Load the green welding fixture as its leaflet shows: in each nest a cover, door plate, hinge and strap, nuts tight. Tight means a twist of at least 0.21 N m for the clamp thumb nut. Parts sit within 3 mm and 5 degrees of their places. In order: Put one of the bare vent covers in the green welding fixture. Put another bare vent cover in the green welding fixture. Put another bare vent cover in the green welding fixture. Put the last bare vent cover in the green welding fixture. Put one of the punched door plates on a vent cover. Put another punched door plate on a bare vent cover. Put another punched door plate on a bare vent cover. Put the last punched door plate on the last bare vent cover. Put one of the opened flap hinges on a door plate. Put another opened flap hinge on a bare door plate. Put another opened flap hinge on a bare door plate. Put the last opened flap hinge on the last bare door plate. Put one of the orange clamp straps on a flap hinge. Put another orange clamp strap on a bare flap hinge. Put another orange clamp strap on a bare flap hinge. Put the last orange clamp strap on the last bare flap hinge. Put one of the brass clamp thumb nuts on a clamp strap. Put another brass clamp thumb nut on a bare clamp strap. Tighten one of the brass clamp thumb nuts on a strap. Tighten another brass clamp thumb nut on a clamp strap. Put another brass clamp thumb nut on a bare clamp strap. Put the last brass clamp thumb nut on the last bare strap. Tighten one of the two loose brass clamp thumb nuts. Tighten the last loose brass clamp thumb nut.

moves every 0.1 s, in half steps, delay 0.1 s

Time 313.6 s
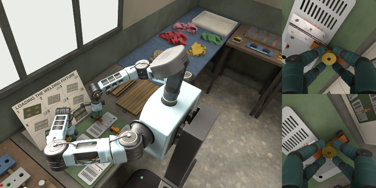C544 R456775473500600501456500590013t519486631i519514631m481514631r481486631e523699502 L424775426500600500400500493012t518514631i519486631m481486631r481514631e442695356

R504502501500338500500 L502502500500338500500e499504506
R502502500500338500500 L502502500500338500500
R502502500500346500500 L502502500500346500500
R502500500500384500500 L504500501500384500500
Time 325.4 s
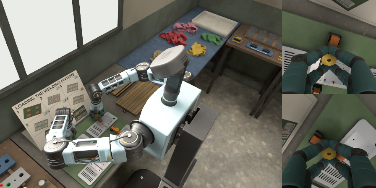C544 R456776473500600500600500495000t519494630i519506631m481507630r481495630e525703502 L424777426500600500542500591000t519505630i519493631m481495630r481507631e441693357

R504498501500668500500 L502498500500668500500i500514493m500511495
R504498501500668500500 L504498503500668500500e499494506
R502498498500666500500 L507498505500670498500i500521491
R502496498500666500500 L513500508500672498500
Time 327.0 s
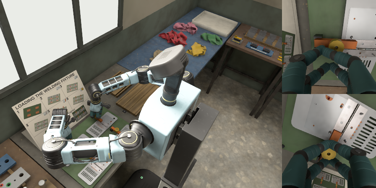C544 R456777473501600500483500402000t519498629i519504630m481506630r481495631e527708501 L418776423496600498584502445000t518494625i519487634m481496629r481507631e441690356

Rm500488495 Lm500508495r500490494
Lt501509503i500513495m500503498r500495497
R508498503502498500500m500489495r500512494 L513496496t501512505i500508497m500499500r500500499
R508498503502494502500t499497500i500498498m500497498r500504497 L515490496t500518505i500501498m500493501r500505500
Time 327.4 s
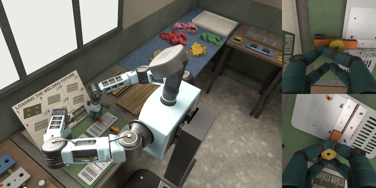C544 R456777472501600500483500402000t519497629i519504630m481506630r481494631e526708501 L418776423496600498584502446000t518495624i519487633m481495629r481507630e441690356

R508496503502488502500t499485502i500512501m500510501r500490500 L515480496500498500500t500526506i500490499m500483502r500515501
R508496503502476502500t499482502i500520501m500518501r500482500 L521476495500490498500t500532506i500484500m500479502r500519501
R508496503502456502500t499479502i500521501m500519501r500480501 L530472493503476496500t501532507i500486500m500484501
R504496501500418500500i500515500r500485500 L530486493503456494500t501521503i500492499r500508500
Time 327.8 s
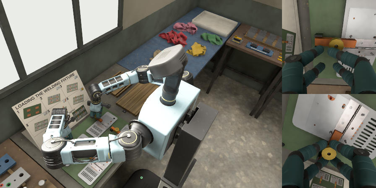C544 R456776473500600500487500401011t519486630i519512630m481514631r481487631e527707502 L419774422496600498585502447017t518513628i519480633m481481631r481519631e441690355

R500498502500382500500t500495500i500506500m500506500r500494500 L530494493505432493500t500505501i500498499m500497500
R498498502500354500500m500501500r500499500 L531500495505400495500t500498500
R502496498500342500500 L533500495503372496500t500495500i500501500m500501500r500499500
R503494496500336500500 L534496502502354498500t500496500
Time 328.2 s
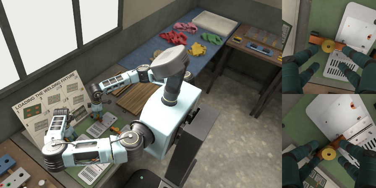C544 R456776473500600500538500407036t518474631i519526631m481526631r481474631e526706502 L423772421500600499597500475041t519530630i519473632m481473631r481527631e441690352

R505494495500334500500 L532496505500344500500i500501499
R505498495500332500500 L527498511500338500500e499502508
R505498495500332500500 L522500516500336500500e498504514
R507498495500332500500 L519500521500336500500t500499501i500501500m500501500r500499500
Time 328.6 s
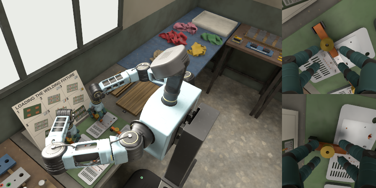C544 R457776472500600500595500469035t518474631i519526631m481525631r481475631e525703502 L427772422500600500586500551036t519526630i519474631m481474631r481526631e442691351

R511498496500332500500 L514498523500336500500
R514498498500332500500 L510498524500336500500
R516498503500332500500 L504498525500336500500
R515500507498332500500 L498498524500336500500
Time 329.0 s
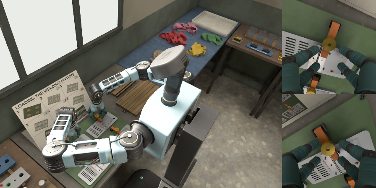C544 R457775471500600500584500554035t518474631i519526631m481525631r481475631e525701503 L429772425500600500517500599034t519525631i519475631m481475631r481525631e441692353

R514500511498332500500 L494498523500336500500
R512500514498332500500 L486498520500336500500e498506526
R509498518500332500500 L485498518500336500500
R505498519500332500500 L482500513498336500500
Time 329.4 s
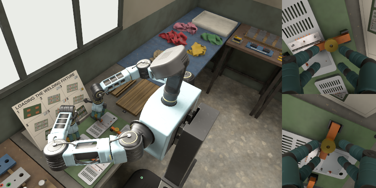C544 R459776473500600500511500599035t518474631i519526631m481525631r481475631e526699505 L428772428500600501436500577034t519525631i519475631m481475631r481525631e441694356

R499500520500332500500 L478498509498334500500
R493500519500332500500 L477500502500336500500
R487502518500330500500 L476498496500336502500
R484502513500330500500 L477500490500336502500
